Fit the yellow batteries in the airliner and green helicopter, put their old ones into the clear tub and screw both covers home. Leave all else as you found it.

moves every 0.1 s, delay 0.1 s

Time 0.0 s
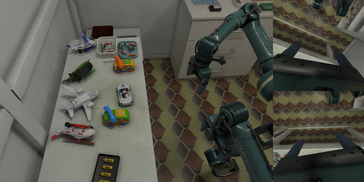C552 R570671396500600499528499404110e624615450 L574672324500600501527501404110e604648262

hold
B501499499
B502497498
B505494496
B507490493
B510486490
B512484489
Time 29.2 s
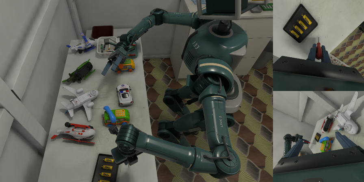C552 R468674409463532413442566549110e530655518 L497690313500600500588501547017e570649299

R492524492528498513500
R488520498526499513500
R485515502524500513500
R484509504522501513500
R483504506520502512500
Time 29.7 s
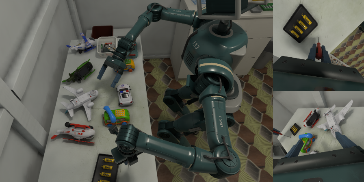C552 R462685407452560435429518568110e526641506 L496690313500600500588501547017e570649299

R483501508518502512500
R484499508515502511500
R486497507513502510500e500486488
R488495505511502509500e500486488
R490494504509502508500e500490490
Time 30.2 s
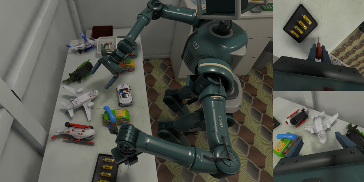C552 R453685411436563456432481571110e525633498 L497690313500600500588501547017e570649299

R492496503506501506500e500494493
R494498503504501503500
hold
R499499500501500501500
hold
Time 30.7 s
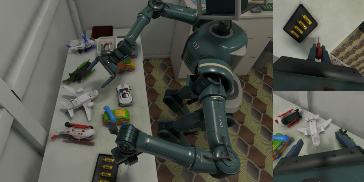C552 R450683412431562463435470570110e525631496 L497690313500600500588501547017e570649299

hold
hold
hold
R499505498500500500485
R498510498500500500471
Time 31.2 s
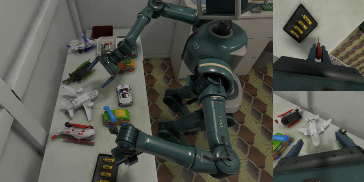C552 R450683412430561463435469570110e525631496 L497690313500600500588501547017e570649299

R496516498
R495521498500500499469
R494525497
R494527497500500500481
R495526496
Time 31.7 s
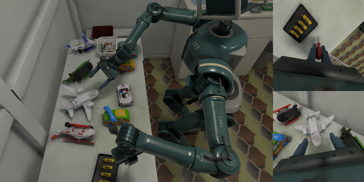C552 R448694411431562463435470570065e524640492 L497690313500600500588500547017e570649299

R495523497
R496517498
R497511499
hold
hold
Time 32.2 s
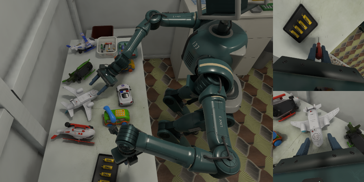C552 R446703409431562463435470570060e523646490 L497690313500600500588500547017e570649299

hold
R496505496500499500497
R492510492e500505486
R489514489500499500500
R487515488500499500500
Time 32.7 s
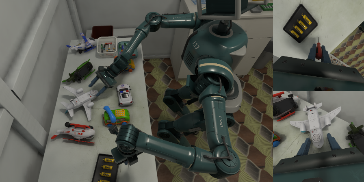C552 R444705408431562462434470569057e524647487 L497690313500600500588500547017e570649299

R488512491
R492507495
R495504498500500500503
R498503498
R499501499500500500497
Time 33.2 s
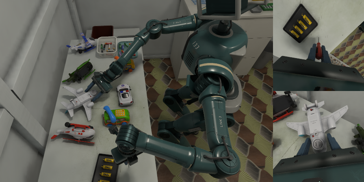C552 R439711404432562461434470569060e525653478 L497690313500600500588500547017e570649299

hold
R499500500500500500497
hold
R500501500500500500497
hold
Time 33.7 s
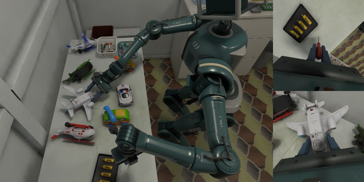C552 R439711403432562461434470569053e525653478 L497690313500600500588500547017e570649299

R500500500500500500497
hold
R499500500500500500497
hold
hold
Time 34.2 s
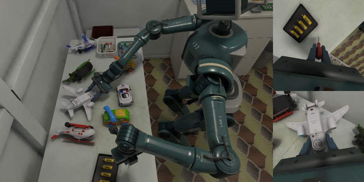C552 R439711404432562461434470569047e525653478 L497690313500600500588500547017e570649299

R500500499
hold
hold
hold
R499499500498500500500
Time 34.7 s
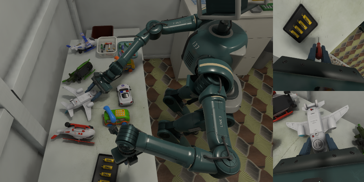C552 R439711403432562461434470569047e525653478 L497690313500600500588500547017e570649299

R498498501496499499500
R497497502494498498500
R496495502492497498500
R496494502490497498500
R496494503489497497500
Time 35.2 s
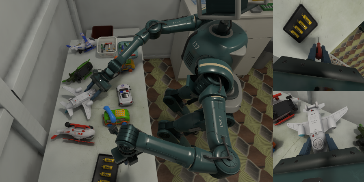C552 R438710404435560454431478569047e524654481 L497690313500600500588500547017e570649299

R496495502490497498500
R496496502493498499500
R498498500496499499500
R498499501498499500500
hold
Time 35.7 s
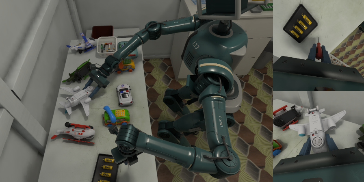C552 R436707405440555442427492568047e525659485 L497690313500600500588500547017e570649299

hold
hold
hold
R500500499
hold
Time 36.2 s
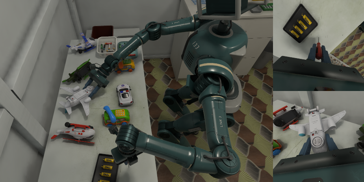C552 R436707405440554441427492568047e525659485 L497690313500600500588500547017e570649299

R500500499
hold
hold
R500500499500500500490
R500500499500500500490
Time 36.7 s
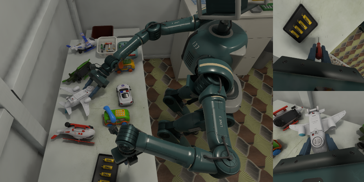C552 R436707405440554441427492568047e525659485 L497690313500600500588500547017e570649299

R499500500500500500490
R499500500
hold
hold
hold
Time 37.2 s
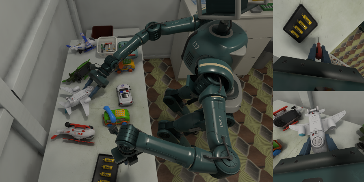C552 R436707405440554441427492568046e525659484 L497690313500600500588500547017e570649299

hold
L500495500
L500484500
L499467501
L499457503
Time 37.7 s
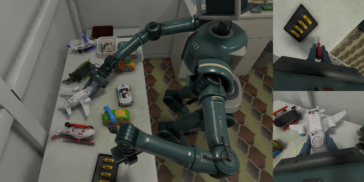C552 R436707405440554441427492568046e525659485 L496687312500600500588500547017e569649299

L498467505
L496483506500501500500
L496490506
L496490506500501500500
L496490507
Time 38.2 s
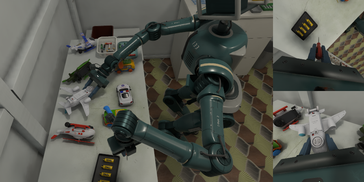C552 R436707405440554441427492568046e525659485 L495672315500600500589500546017e562646300

L496490507
L496490506500501500500
L493490511500502501500
L483491528500506501500
L474493544499510501500
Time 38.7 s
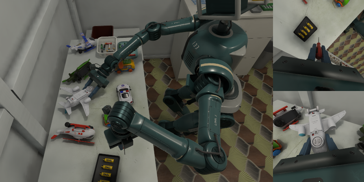C552 R436707405440554441427492568046e525659485 L491666321499600500590501544017e555643302

Re500501500 L469496550499513502500e460494515
L468499551500514503500
L469502551500514503500
L469499551499514503500
L469499552499514503500
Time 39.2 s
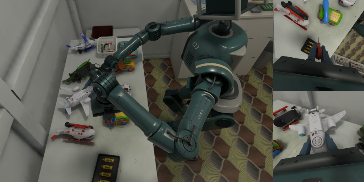C552 R436707405440554441427492568046e525660485 L476665346496600499597505522017e536641310

L469500551499513503500
L468500551499513503500e467488534
L469500551499514503500e469486537
R500500500500500499500 L469499551498514503500e470490541
L468501551498514503500
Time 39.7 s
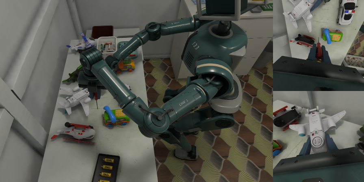C552 R436707405440554441427492568046e525660484 L456664377490600498599509493017e512636333

L468503550498513503500
L471506546499511503500
L477512538499507502500
L483516527499504502500
L490514514
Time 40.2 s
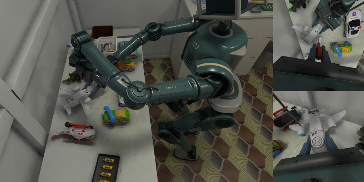C552 R436707405440554441427493568046e525660484 L441669402487599497596512473017e502635356

L496510505
L499505501
L500502500
hold
hold
